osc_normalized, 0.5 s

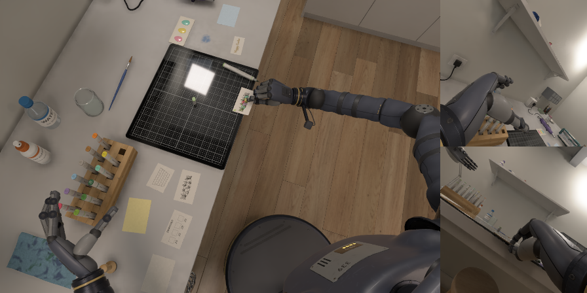R 623 -106 6, 43 73 -53, 26 46 85, 0, tips 16 45 123, 16 57 125, 6 44 68, -10 40 60, -21 40 54. L 453 424 286, 78 -62 -9, -62 -74 -28, 96, tips 15 12 123, 21 -106 124, 4 -106 125, -13 -107 122, -28 -104 102. Camera 264 215 881, 28 -16 -95, -45 -89 2

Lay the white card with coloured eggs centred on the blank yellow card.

[-0.037, 0.140, 0.311, -0.094, 0.051, 0.048, 1.00, 0.000, 0.000, 0.000, 0.000, 0.000, 0.000, 0.001, 0.001, -0.023, 0.000, 0.006, -0.008, -0.003, 0.010, -0.017, 0.000, 0.000, 0.000, 0.000, 0.000, 0.000, -1.00, 0.000, 0.000, 0.000, 0.000, 0.000, 0.000, 0.000, 0.000, 0.000, 0.000, 0.000, 0.000, 0.000, 0.000, 0.000]
